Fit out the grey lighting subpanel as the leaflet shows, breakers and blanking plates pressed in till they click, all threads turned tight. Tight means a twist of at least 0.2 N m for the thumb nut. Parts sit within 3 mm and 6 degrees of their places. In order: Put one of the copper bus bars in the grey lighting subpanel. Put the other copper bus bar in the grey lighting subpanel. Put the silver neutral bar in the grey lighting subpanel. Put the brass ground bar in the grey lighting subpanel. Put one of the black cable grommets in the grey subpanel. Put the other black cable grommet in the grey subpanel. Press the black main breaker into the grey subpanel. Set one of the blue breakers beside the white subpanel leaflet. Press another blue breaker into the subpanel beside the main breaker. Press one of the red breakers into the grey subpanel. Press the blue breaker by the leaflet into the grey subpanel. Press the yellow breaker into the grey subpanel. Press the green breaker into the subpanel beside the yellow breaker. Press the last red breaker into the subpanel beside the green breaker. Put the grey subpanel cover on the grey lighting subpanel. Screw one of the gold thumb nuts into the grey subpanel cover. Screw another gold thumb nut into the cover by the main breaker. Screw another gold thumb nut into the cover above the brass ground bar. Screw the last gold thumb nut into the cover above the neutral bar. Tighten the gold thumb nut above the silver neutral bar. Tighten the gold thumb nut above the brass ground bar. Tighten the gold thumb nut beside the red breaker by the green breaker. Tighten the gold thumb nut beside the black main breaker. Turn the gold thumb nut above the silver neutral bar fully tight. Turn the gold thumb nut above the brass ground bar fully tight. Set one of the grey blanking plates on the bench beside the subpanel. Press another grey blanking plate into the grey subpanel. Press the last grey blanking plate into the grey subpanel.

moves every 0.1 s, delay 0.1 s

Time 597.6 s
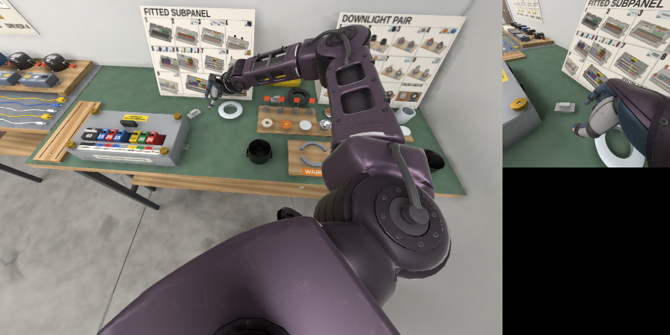C562 R457609379446582480466500594026t513513604i513565605m505536562r492533555l482533550e541546334

B504463556
B504471545
B502481530
B501491514
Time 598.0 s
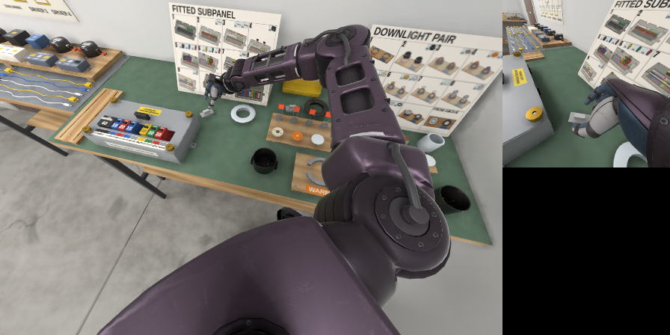C562 R456609379446582480465500594026t513513604i513565605m505536562r492533555l482533550e540546333

hold
hold
hold
hold
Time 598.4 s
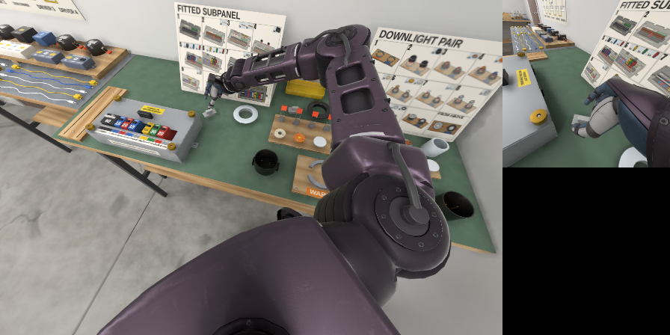C562 R457609379446582480465500594026t513513604i513565605m505536562r492533555l482533550e541546334

R515499501501495497500e513503498
R531497503503488494500e525507495
R547496504505482491500
R556495504506478490500
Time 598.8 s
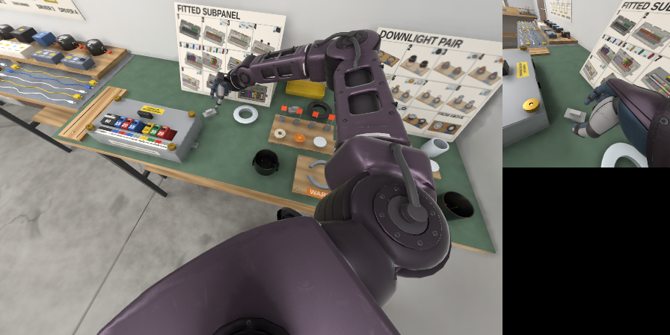C562 R468608380455586476453500589026t513513604i513566605m505536562r492533555l482533550e549549332

R561495504507475490500
R561495505508475490500
R561495505510475491500
R561495504510475491500
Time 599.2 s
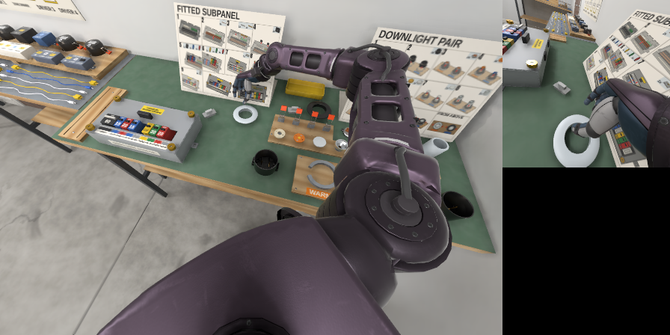C562 R493607382476594475427499568026t513513604i513566605m505537562r492533555l482533550e561553327

R562495504511475492500
R563496504511476492500e516497492
R563496505512476493500e513496493
R562496504512476494500
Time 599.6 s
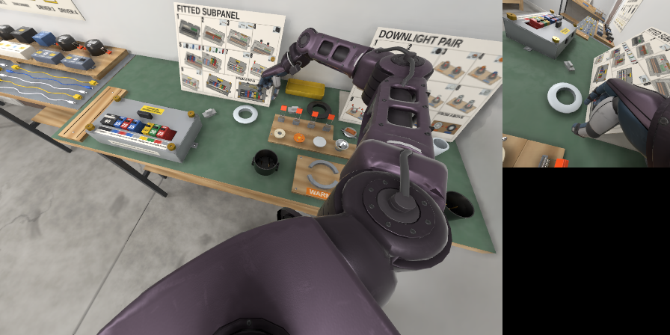C562 R519605385492598484408499540026t513513604i513566605m505537562r492533555l482533550e568552324

R561498504512476496500
R558503503512477497500
R541517502509484498500
R522529501505491498500
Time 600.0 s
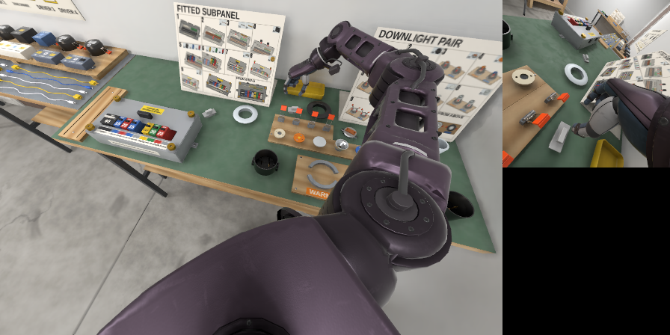C562 R541607387498600499401498512026t513513604i513565605m505536562r492533555l482533550e570554322

R507530500
R501521499
R499510499
R499503499
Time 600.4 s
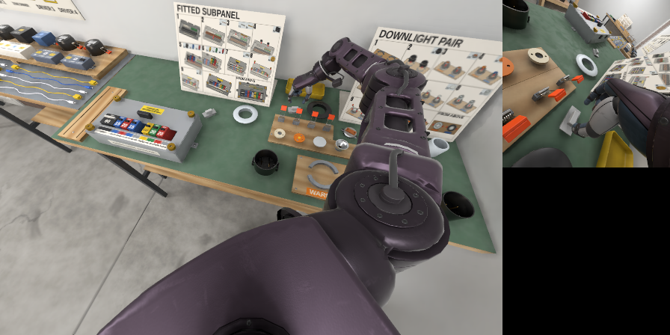C562 R543617387499600500400499509026t513513604i513565605m505536562r492533555l482533550e568558323

hold
hold
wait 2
R500508500
R501517501
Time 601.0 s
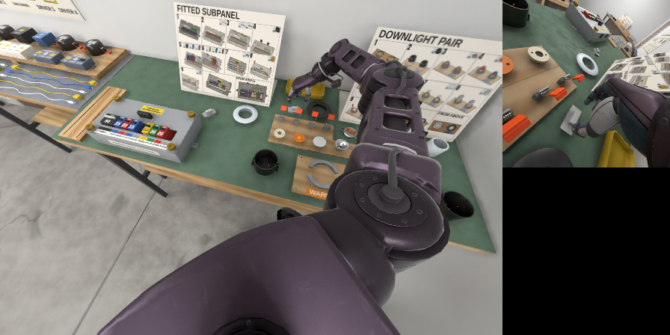C562 R543618387500600500400500509026t513513604i513565605m505536562r492533555l482533550e567559324

R500520500500499500500
R500515499
R499508499
hold
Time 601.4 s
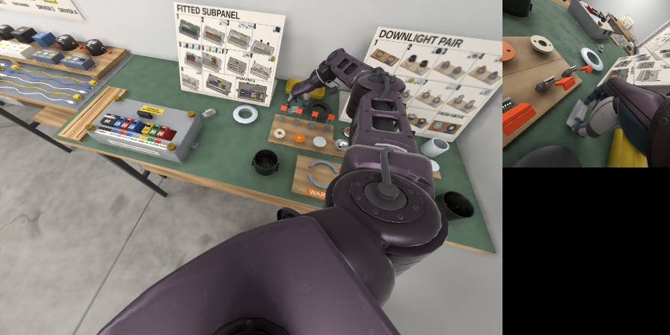C562 R544624387499600500400499508026t513513604i513565605m505537562r492533555l482533550e563563325

hold
R500499498
hold
Rt500510500i500490500
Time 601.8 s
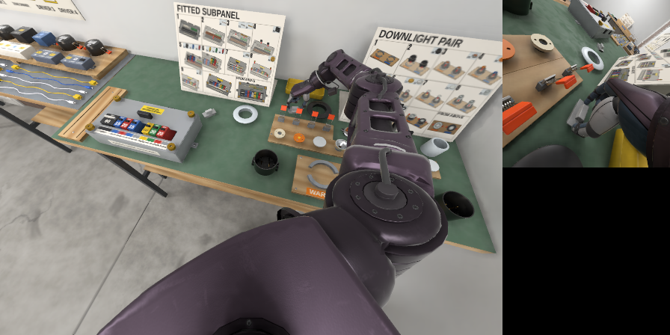C562 R544624387499600500400499508026t513513604i513566605m505536562r492533555l482533550e563563325

Rt500505500i500495500
Rt500499500i500499500
Rt500502499i500497499
Rt501507499i501493499m500500497r500500498l500500498
hold
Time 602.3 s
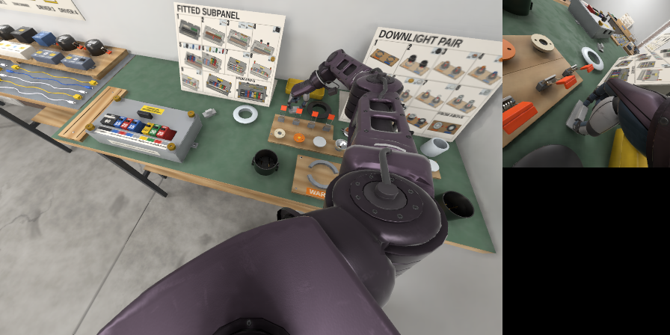C562 R544624388499600500400499508019t513517604i513561605m505536562r492533555l482533550e563563325

Rr500500497
Rt500506499i500495499m500500497l501500498
R499494499r500500498
R499483499i500494499m500500497r500500498l500500498
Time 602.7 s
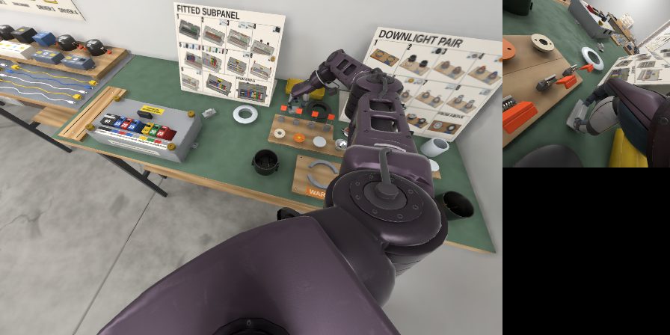C562 R544624387500600500400500508014t513520604i513558605m506537558r492533552l482533547e563563325

R498468498r500500498l500500498
R497455497500501500500e518474494
R488451493500504500500
R473457487500508500500t500506499m500501499r499501499l500501499
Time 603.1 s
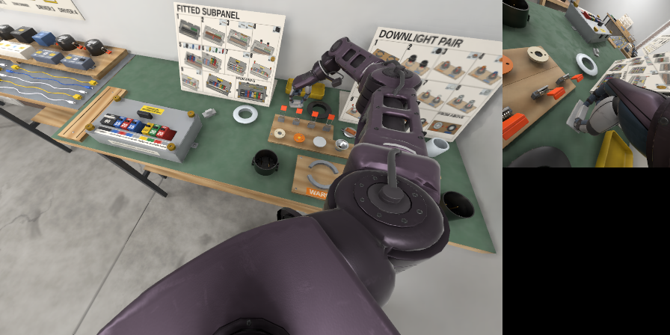C562 R543611387500600500400500509014t513520604i513557605m506537556r492533550l482533545e570554322

R457469480500512500500
R448482476500515500500
R443490474500516500500
R441493474500517501500r500501499
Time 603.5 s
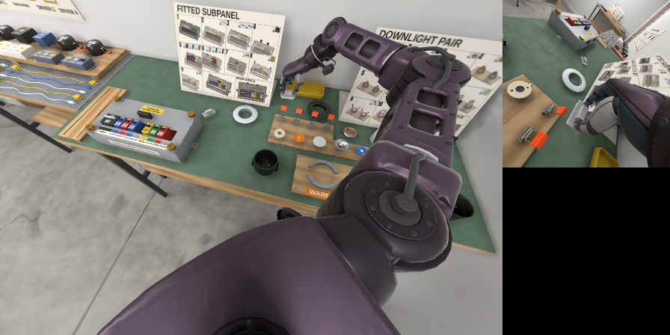C562 R526600380501600500404501526014t513521604i513557605m506538555r491534550l482534544e578549317

R442494474500517501500
R441494473500517501500e490494509
R442494473499517501500e484493513
R442494474499517501500e477493516
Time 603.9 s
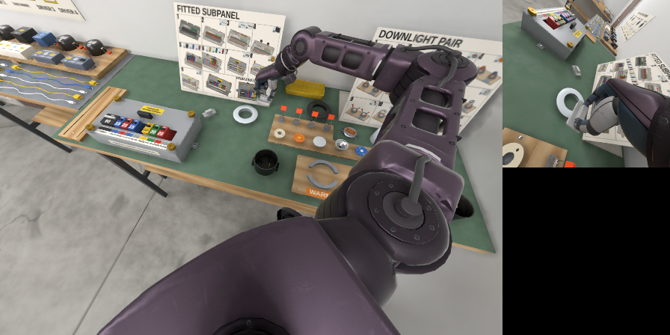C562 R503598370501600501412500548014t513521604i513557605m506538555r491535549l482534544e574547320

R443495474500517501500
R442494474500517501500
R449498478500515501500
R462506483500511501500
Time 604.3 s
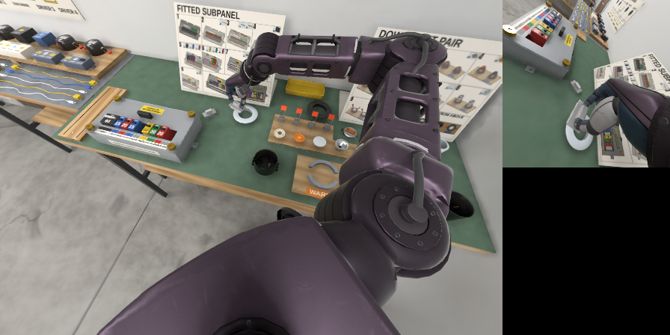C562 R480596360500600500425500566014t513521604i513557605m506538555r491535549l482534544e560546328

R478510490500507501500
R491506495
R498501498500501500500
hold
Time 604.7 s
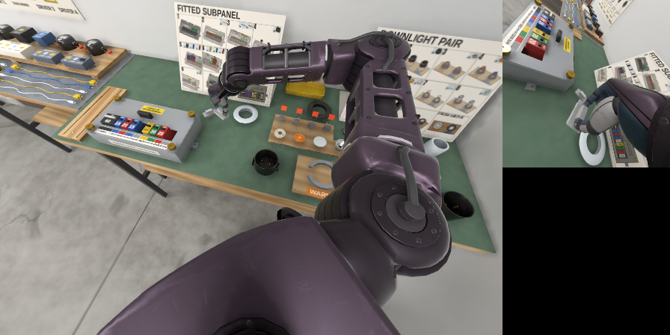C562 R472598357499600500431499572014t513521604i513557605m506538555r491535549l482534544e555547330

hold
hold
B501504498
B502510493
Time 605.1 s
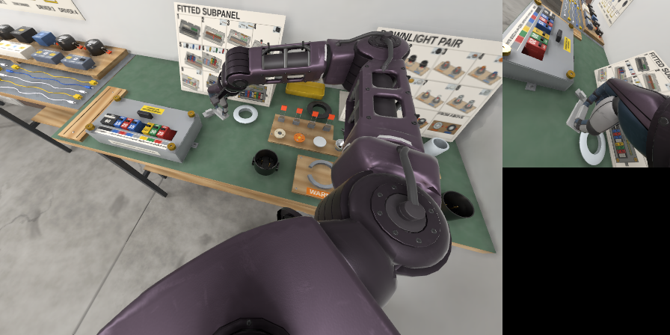C562 R472598357499600500431500573014t513521604i513557605m506538555r491535549l482534544e555547330

B504517487
B506524482
B507532476
B509538471
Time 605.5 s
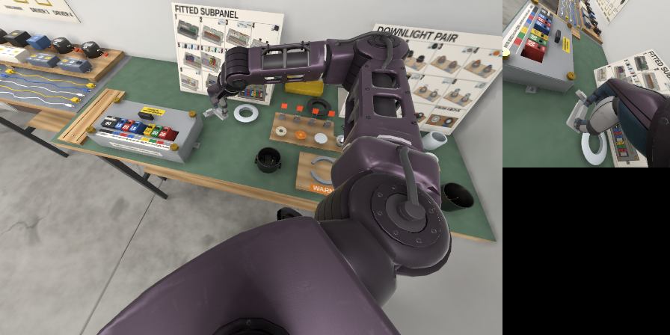C562 R471598357499600500431500572014t513521604i513557605m506538555r491535549l482534544e554547330

B510544467
B512550463
B514555459
B515559455
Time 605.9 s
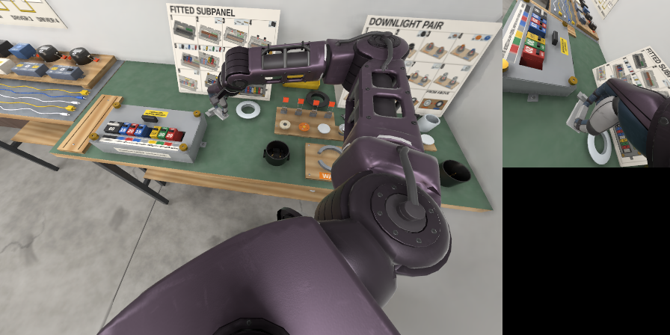C562 R472598357499600500431500572014t513521604i513557605m506538555r491535549l482534544e554547330

B516563453
B517567450
R499500499 B518570448
B518571447
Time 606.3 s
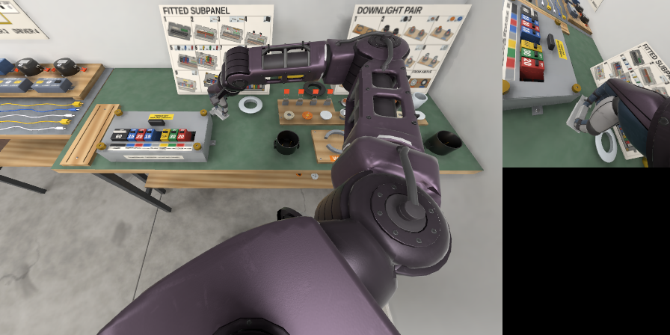C562 R472598357499600500431500572014t513521604i513557605m506538555r491535549l482534544e555547331

B519573445
B519573445
B519572446
B519571446
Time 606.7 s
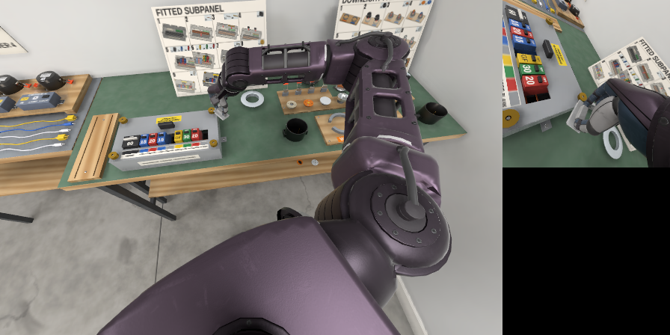C562 R472598357499600500431500573014t513521604i513557605m506538555r491535549l482534544e555547331

B518569448
B517567450
B516564452
B516560455
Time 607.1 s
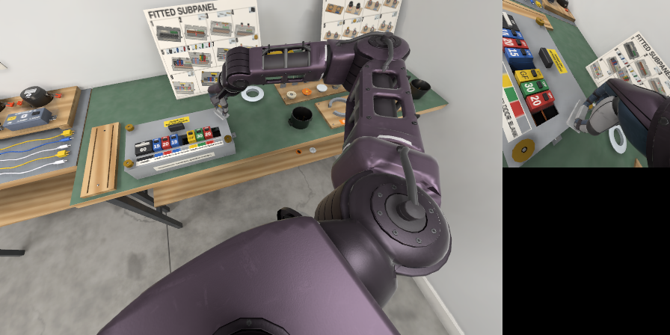C562 R472598357499600500431500573014t513521604i513557605m506538555r491535549l482534544e555547331

B514556458
B512551462
B511545466
B509538471
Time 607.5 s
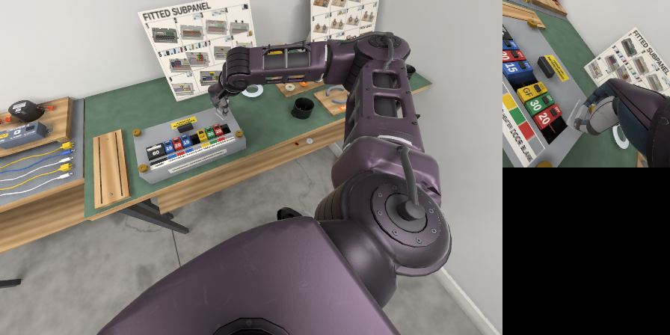C562 R472598357500600500431500573014t513521604i513557605m506538555r491535549l482534544e556547331

B508532476
B506526481
B504519486
B502511491
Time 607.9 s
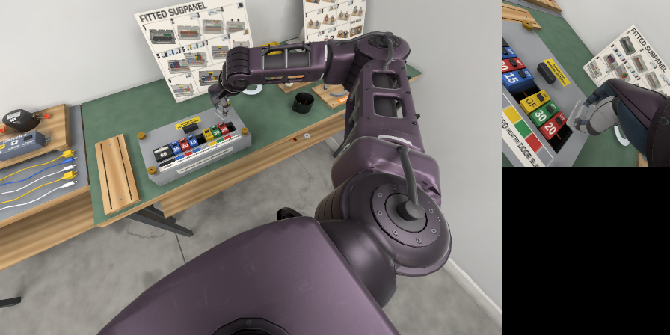C562 R472599357500600500431500573014t513521604i513557605m506538555r491535549l482534544e556547330

hold
hold
hold
hold
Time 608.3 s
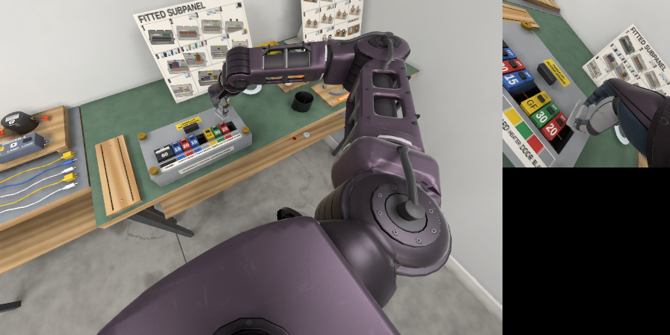C562 R472599357499600500431500573014t513521604i513557605m506538555r491535549l482534544e555547330

hold
R489500489500504500500
R480501478500508500500
R470501469500512500500
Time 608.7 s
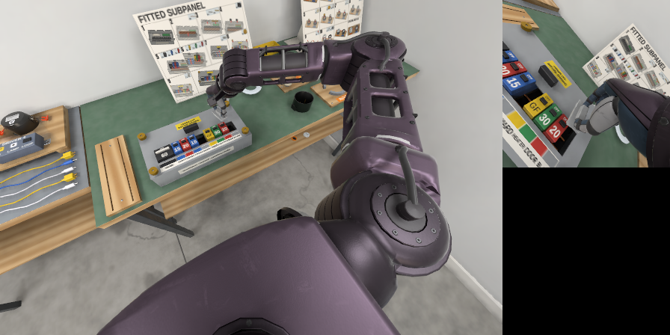C562 R468599353499600500435500576014t513521604i513557605m506538555r491535549l482534544e551548332

R466501465500514499500e457497510
R467503466500513499500
R474505472501511499500
R486509483500506500500
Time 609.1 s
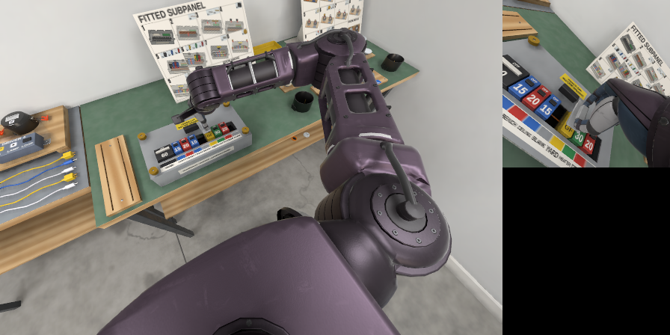C562 R456600341500600500449500586014t513521604i513557605m506538555r491535549l482534544e535548335

R495510493
R500508498
Re493476500
Re493473500
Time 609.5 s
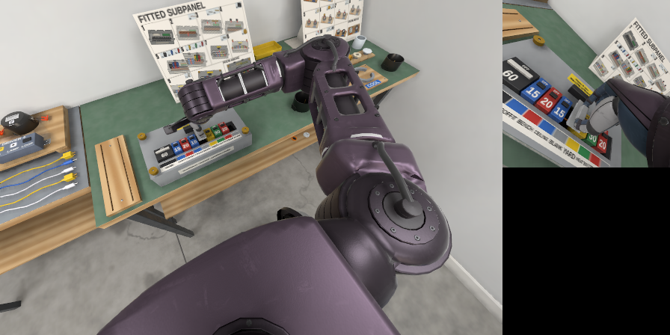C562 R455603339500600500451500587014t513521604i513557605m506538555r491535549l482534544e532550335

Re493472500
R499499499
hold
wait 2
R498501498503501496500e491493501
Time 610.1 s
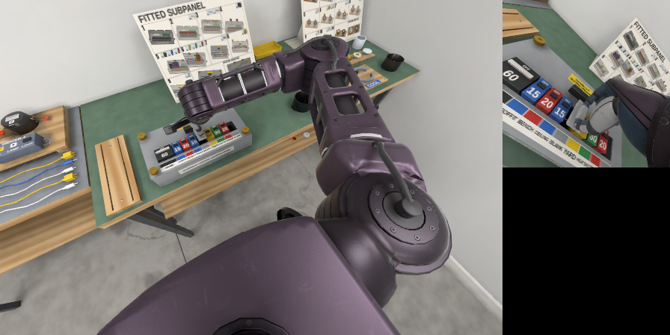C562 R455603339500600500451500587014t513521604i513557605m506538555r491535549l482534544e532550335

R497504497505501493500e481487501
R497508497504501494500
R498511498
R501513499
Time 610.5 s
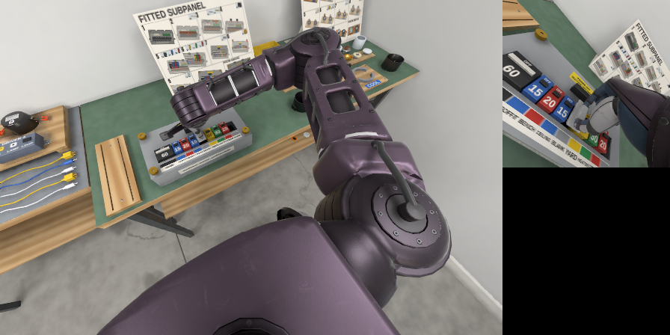C562 R454606339507600504452500588014t513521604i513557605m506538555r491535549l482534544e527548335

R501509499
R500505499
hold
hold
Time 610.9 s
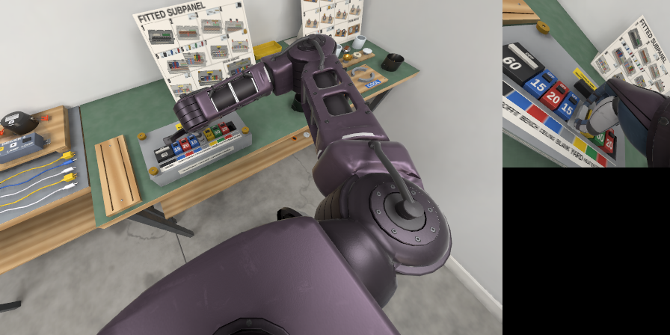C562 R454609339507600504452500588014t513521604i513557605m506538555r491535549l482534544e527550335

hold
R500501499t500508498i501492498
R500503499t501516496i503484495
R499505499t502523493i504478492
R499505498m500500499r500501499l500501499
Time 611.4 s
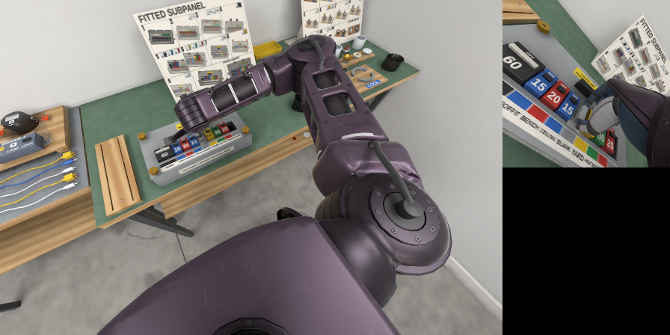C562 R454610339507600504452499588014t512521604i513557605m506538555r491535549l482534544e527550335

R499506498i503478492m500500498
R499508498
Rt503523492r500501499l500500499
hold
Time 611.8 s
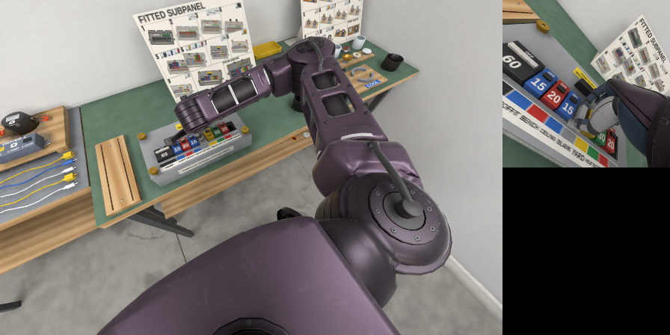C562 R454610340506600505452499588013t512522604i515556605m506538553r492536548l482535543e526551335

R499504498
R499500499
R498497499
R498495498
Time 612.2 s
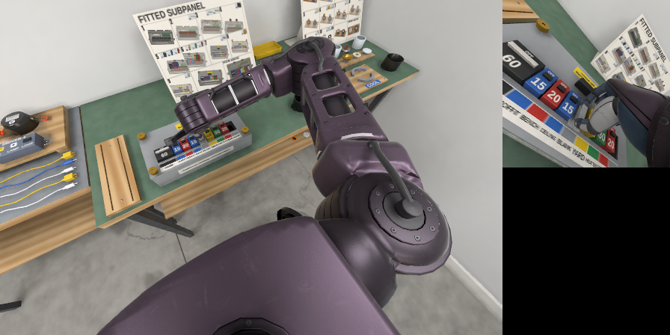C562 R455610339507600504452499588013t513522604i516556605m506538553r492537547l481535543e527551335

R498494498
hold
hold
Rt501512497i500489497
Rt499500500i499500500e499495500
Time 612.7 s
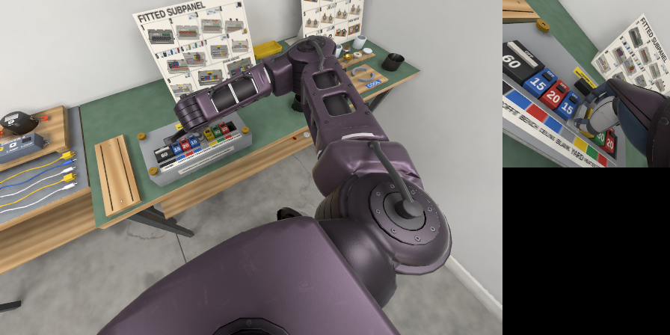C562 R455609339507600504452500588013t513521604i516556605m506538553r492537547l481535543e527550335

Rt500498500i500502500
Rt500496500i501504500
Rt501492500i501508500m500499502r500500501l500500501
R500500499t500492500i498509500m500500505r500497503l501498502
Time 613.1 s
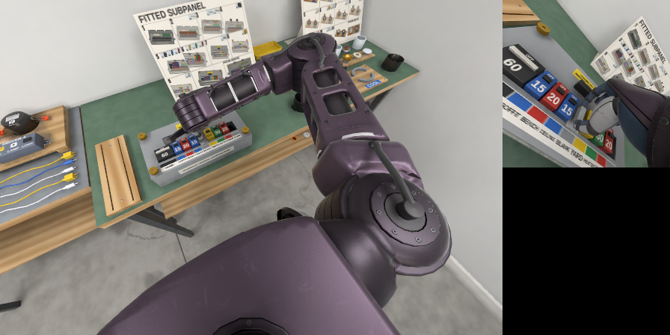C562 R454608339507600504452499588020t513517605i516561606m506537553r492537547l481535543e527549335

Rt500495500i497504500m500499506r500499503l501498504
Rt500499500i497501500m500499506r500498505l500499503
Rm500500505l500500502e499496500
Rr500499504l500501503
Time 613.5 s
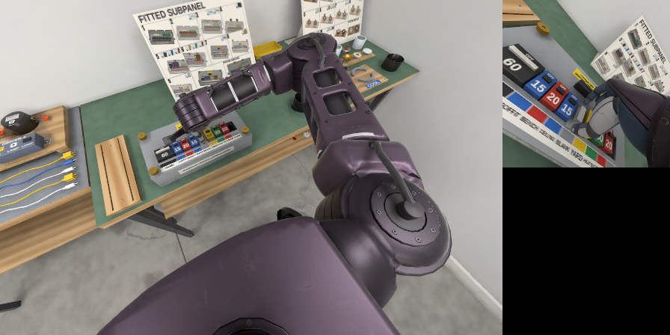C562 R454609339507600504452500588026t513512605i513565606m506536560r492534552l482533547e527549335

R500494499
R500484500
R503479512500504500500r500500501l500500501e499464498
R507484531500511501500e500457497
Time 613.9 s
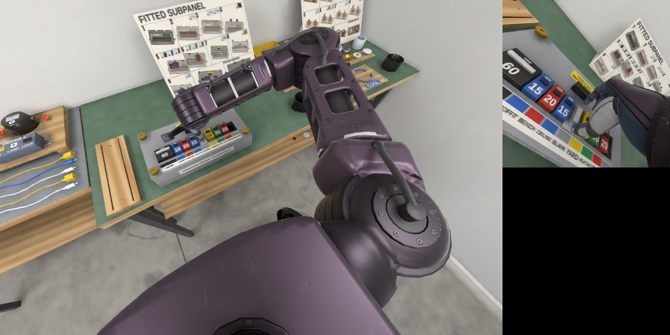C562 R455604341507600504453500588026t513513605i513565606m506537562r492534555l482534549e527543335

R510491548500518502500e502470497
R512497556499521502500e503491499
R514501559499521502500l501499501e501501500
R514502559500521502500
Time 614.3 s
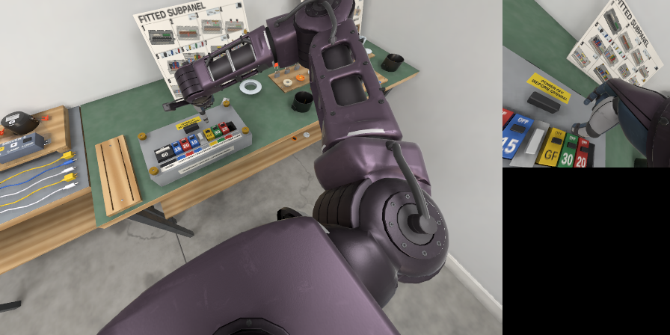C562 R460602362505600501478500598026t513513605i513565606m506537562r492534555l482533549e527535334

R514502559500522502500
R513501559501522502500
R513504558501522502500
R513507557501521502500
